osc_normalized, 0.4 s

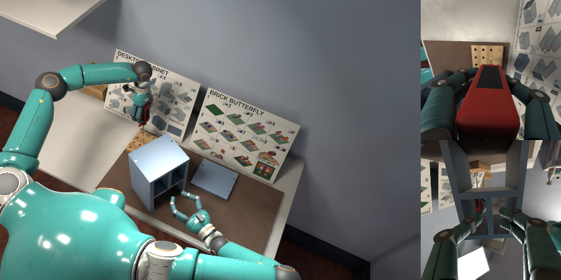R 321 -163 164, 46 89 -1, -89 46 0, 30, tips 0 -24 145, 12 22 146, -12 23 146. L 565 123 214, -4 0 -100, 100 -5 -4, 35, tips 0 25 144, 12 -27 146, -12 -27 146. Base. Camera -190 -337 1284, 58 12 -80, 38 -91 13

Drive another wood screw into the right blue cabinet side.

[0.000, 0.000, 0.000, 0.000, 0.000, 0.000, 0.52, 0.000, 0.000, 0.000, 0.000, 0.000, 0.000, 0.000, 0.000, 0.000, -0.008, 0.006, -0.118, 0.000, 0.000, 0.000, 0.68, 0.000, 0.000, 0.000, 0.000, 0.000, 0.000, 0.000, 0.006, -0.002, 0.000, 0.000, 0.000]
